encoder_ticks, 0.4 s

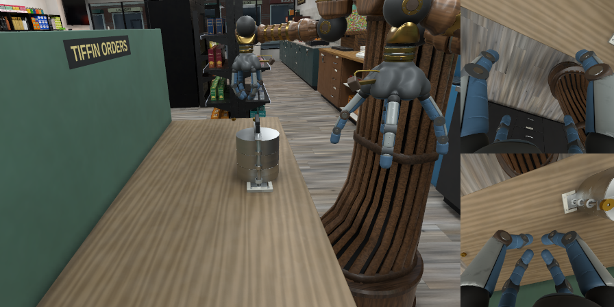R joints 58 87 -85 135 91 -95 63, 492 -207 256, 0 1 -100, 97 23 1, 32, tips 0 -26 179, 25 0 178, 0 26 179, -25 0 179. L joints 105 79 -77 133 91 -107 169, 377 538 278, 0 0 -100, 79 -61 0, 195, tips 0 110 179, 110 0 179, 0 -110 179, -110 0 179. Torso joints 341. Base. Camera 863 1109 537, -19 -91 -38, -97 23 -5
2713,3033,1083,3581,3083,963,2764,32,0,-26,179,25,0,178,0,26,179,-25,0,179,3248,2945,1171,3562,3079,832,3971,195,0,110,179,110,0,179,0,-110,179,-110,0,179,341,0,0,2048

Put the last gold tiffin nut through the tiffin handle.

2894,3003,1033,3583,3030,972,2579,32,0,-25,179,25,1,178,0,26,178,-25,0,179,3246,2946,1172,3561,3080,831,3972,195,0,110,179,110,0,179,0,-110,179,-110,0,179,339,0,0,2048
